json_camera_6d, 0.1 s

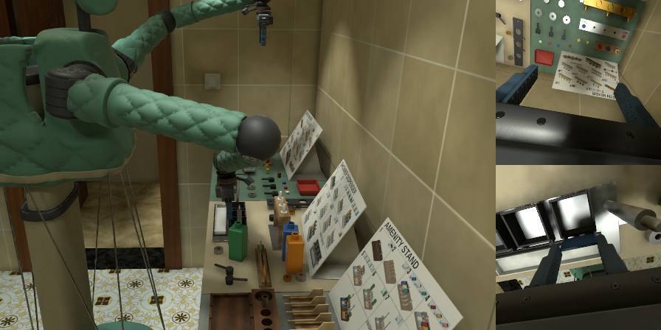R -69 181 1643, 6 93 35, 4 35 -94, 51. L 67 -570 1998, -1 94 35, -4 -35 94, 110. Base. Camera 835, 1 -94 -35
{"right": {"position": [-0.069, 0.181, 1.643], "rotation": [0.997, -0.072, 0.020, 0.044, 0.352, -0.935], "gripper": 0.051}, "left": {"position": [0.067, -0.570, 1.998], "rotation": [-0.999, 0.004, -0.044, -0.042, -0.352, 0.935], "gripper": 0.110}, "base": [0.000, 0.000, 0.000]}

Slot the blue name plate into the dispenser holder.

{"right": {"position": [-0.069, 0.202, 1.651], "rotation": [0.997, -0.072, 0.020, 0.044, 0.351, -0.935], "gripper": 0.041}, "left": {"position": [0.068, -0.570, 1.998], "rotation": [-0.999, 0.003, -0.044, -0.042, -0.353, 0.935], "gripper": 0.110}, "base": [0.000, 0.000, -0.001]}
